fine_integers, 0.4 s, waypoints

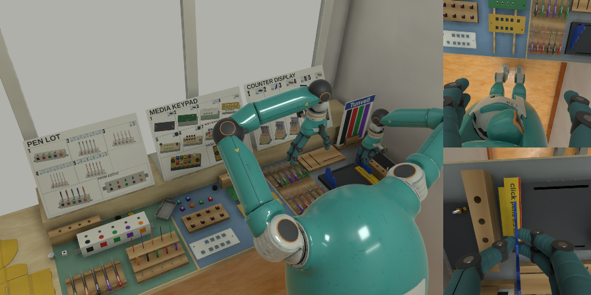R 418 -500 91, 5 -1 -100, 1 100 -1, 0, tips 0 -8 144, 12 7 146, -12 7 146. L 298 -57 392, 0 0 -100, 0 -100 0, 126, tips 0 75 145, 12 -74 147, -12 -74 147. Base. Camera -497 681 1259, 69 -36 -63, -46 -89 0
41755,-50006,9106,162,30917,-95,0,0,-818,14426,1151,707,14575,-1151,686,14580,29850,-5741,39180,31407,30,14,12610,0,7514,14544,1151,-7403,14656,-1151,-7403,14656,0,0,0

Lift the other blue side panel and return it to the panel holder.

41335,-50242,7576,155,30959,-89,0,0,1169,13305,1152,-830,13856,-1152,-829,13858,29886,-5721,39171,31412,30,18,12610,0,7514,14544,1151,-7403,14656,-1151,-7404,14656,0,15,2
